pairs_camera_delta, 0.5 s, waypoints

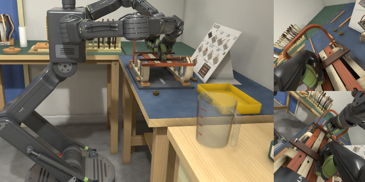R 126 -152 1440, -5 94 34, -20 -34 92, 9, tips 18 30 107, 18 62 109, 6 45 62, -10 43 56, -22 42 51. L 95 -207 1594, -6 94 33, 13 34 -93, 9, tips 18 -30 107, 20 -62 108, 6 -45 63, -10 -43 56, -22 -42 51. Base. Camera 1264, 4 -94 -33

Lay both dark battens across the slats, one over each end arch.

R: position x=+0 y=-10 z=-4 rotation rx=+0.0 ry=-0.1 rz=-0.1 grip=+15 thumb thumb_x=-2 thumb_y=-9 thumb_z=-1 index index_x=-1 index_y=+12 index_z=-1 middle middle_x=+0 middle_y=-2 middle_z=+7 ring ring_x=+0 ring_y=-1 ring_z=+4 little little_x=+0 little_y=-2 little_z=+3 | L: position x=+1 y=-39 z=-13 rotation rx=+0.0 ry=+0.5 rz=+0.2 grip=+15 thumb thumb_x=-1 thumb_y=+9 thumb_z=-1 index index_x=-2 index_y=-10 index_z=-1 middle middle_x=+0 middle_y=+0 middle_z=+6 ring ring_x=+0 ring_y=+1 ring_z=+3 little little_x=+0 little_y=+1 little_z=+3 | base forward=+0 left=+0 turn_left=+0.0
